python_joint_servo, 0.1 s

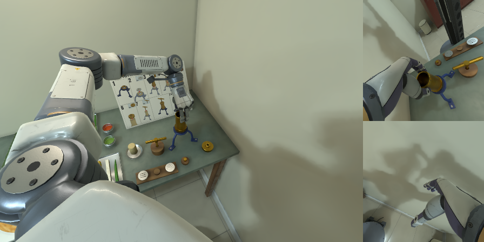R joints 10 138 50 138 -55 85 -84, 291 -201 515, 0 0 -100, 87 -50 0, 96, tips 15 -12 123, 21 106 124, 4 106 125, -13 107 122, -28 104 102. L joints 89 61 -106 77 130 -82 -108, 497 363 179, 1 0 -100, 42 91 0, 42, tips 14 -18 124, 24 -75 125, 6 -75 126, -10 -43 56, -22 -42 51. Torso joints 772. Base. Head 39 47. Camera 113 49 683, 53 42 -74, 62 -78 0
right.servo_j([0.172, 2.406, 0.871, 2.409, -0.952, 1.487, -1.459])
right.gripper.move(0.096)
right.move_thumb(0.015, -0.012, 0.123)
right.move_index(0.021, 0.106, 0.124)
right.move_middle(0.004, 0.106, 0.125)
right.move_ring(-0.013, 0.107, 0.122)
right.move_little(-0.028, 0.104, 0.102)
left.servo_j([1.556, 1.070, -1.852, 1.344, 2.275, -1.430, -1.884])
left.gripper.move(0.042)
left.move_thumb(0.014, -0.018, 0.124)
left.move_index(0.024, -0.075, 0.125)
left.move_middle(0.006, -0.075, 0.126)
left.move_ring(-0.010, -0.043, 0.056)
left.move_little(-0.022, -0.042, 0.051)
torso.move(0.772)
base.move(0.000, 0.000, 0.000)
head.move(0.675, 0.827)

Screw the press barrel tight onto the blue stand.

right.servo_j([0.174, 2.406, 0.874, 2.408, -0.948, 1.489, -1.460])
left.servo_j([1.565, 0.926, -1.874, 1.250, 2.167, -1.686, -2.272])
left.gripper.move(0.028)
left.move_thumb(0.016, -0.036, 0.120)
left.move_index(0.023, -0.064, 0.123)
left.move_middle(0.006, -0.063, 0.122)
left.move_little(-0.021, -0.041, 0.052)
